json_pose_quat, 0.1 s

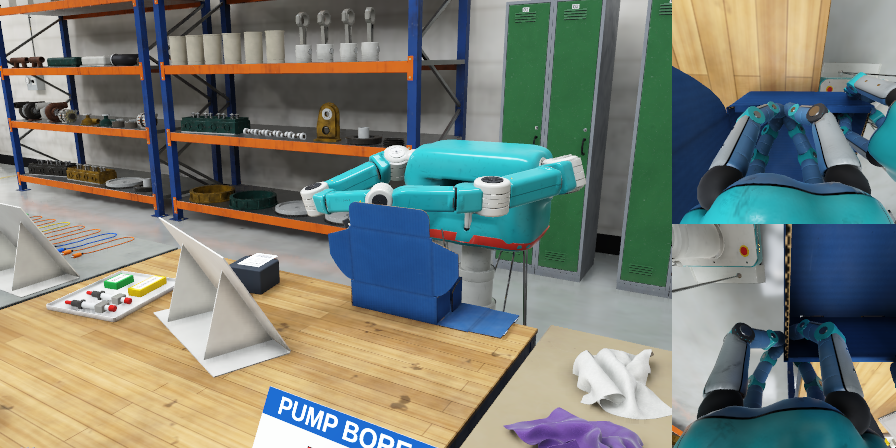R 379 -148 854, 0 1 -100, 71 -70 -1, 6, tips 0 -7 116, 14 0 119, 0 12 119, -6 0 116. L 483 -142 893, 1 -23 -97, -69 -70 16, 3, tips 0 8 123, 6 0 123, 0 -8 123, -6 0 124. Base. Camera 1825 674 1454, -80 -54 -26, -56 83 -2
{"right": {"position": [0.379, -0.148, 0.854], "rotation": [0.007, -0.922, -0.387, -0.001], "gripper": 0.006, "thumb": [0.000, -0.007, 0.116], "index": [0.014, 0.000, 0.119], "middle": [0.000, 0.012, 0.119], "ring": [-0.006, 0.000, 0.116]}, "left": {"position": [0.483, -0.142, 0.893], "rotation": [0.106, 0.921, -0.372, 0.047], "gripper": 0.003, "thumb": [0.000, 0.008, 0.123], "index": [0.006, 0.000, 0.123], "middle": [0.000, -0.008, 0.123], "ring": [-0.006, 0.000, 0.124]}, "base": [0.000, 0.000, 0.000]}

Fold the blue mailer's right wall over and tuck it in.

{"right": {"position": [0.381, -0.148, 0.856], "rotation": [0.008, -0.922, -0.387, -0.001], "gripper": 0.028, "thumb": [0.000, -0.025, 0.123], "index": [0.025, 0.000, 0.122], "middle": [0.000, 0.024, 0.123], "ring": [-0.024, 0.000, 0.123]}, "left": {"position": [0.485, -0.141, 0.881], "rotation": [0.103, 0.923, -0.369, 0.043], "gripper": 0.000, "thumb": [0.000, 0.004, 0.121], "index": [-0.001, 0.000, 0.120], "middle": [0.000, -0.003, 0.120], "ring": [0.001, 0.000, 0.120]}}
